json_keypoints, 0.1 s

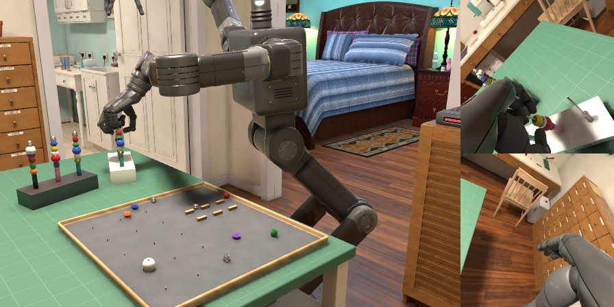R 417 -371 478, 0 0 -100, 100 0 0, 96, tips 15 -12 123, 21 106 124, 4 106 125, -13 107 122, -28 104 102. L 476 50 118, 0 1 -100, -98 -20 0, 13, tips 17 -27 106, 17 -67 108, 7 -43 73, -10 -39 63, -21 -39 58. Base. Camera 479 1350 423, -24 -93 -28, -97 26 -1
{"right": {"points": [417.2, -371.3, 598.2, 359.4, -371.0, 478.0, 475.4, -371.0, 478.3], "thumb": [14.9, -12.0, 123.1], "index": [21.1, 105.6, 124.2], "middle": [3.9, 106.3, 125.3], "ring": [-12.5, 106.7, 121.6], "little": [-28.2, 104.4, 102.2]}, "left": {"points": [476.2, 49.1, 238.5, 459.8, 46.7, 118.4, 492.6, 53.4, 118.5], "thumb": [17.4, -26.9, 106.4], "index": [17.5, -67.2, 107.8], "middle": [6.6, -43.3, 72.9], "ring": [-9.8, -39.0, 62.7], "little": [-21.4, -39.1, 58.0]}, "base": [0.0, 0.0, 0.000]}

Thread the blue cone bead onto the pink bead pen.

{"right": {"points": [417.2, -371.3, 598.2, 359.5, -370.9, 478.1, 475.5, -370.9, 478.3]}, "left": {"points": [476.2, 49.4, 245.5, 459.9, 47.0, 125.5, 492.6, 53.6, 125.5], "thumb": [17.6, -26.8, 106.4], "index": [17.4, -67.3, 107.8], "middle": [6.6, -43.5, 73.5], "ring": [-9.9, -38.8, 63.8], "little": [-20.9, -39.0, 59.0]}, "base": [-0.2, 0.2, 0.000]}
